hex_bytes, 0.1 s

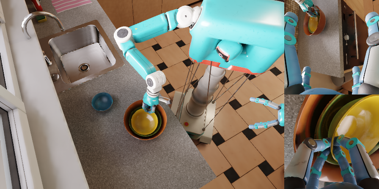R 17 872 400, -14 96 -25, -91 -23 -35, 0, tips 0 -7 122, 9 0 122, 0 7 123, -9 0 123. L 439 671 292, -74 56 36, 51 13 85, 126, tips 0 73 123, 73 0 123, 0 -73 123, -73 0 123. Camera 954, -2 87 49, 100 2 0

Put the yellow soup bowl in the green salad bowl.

800800800800800800FFF80D72784D91A80D88081A94D8C06A680D8B3800800800800800800000800800800800800800800800800800800800
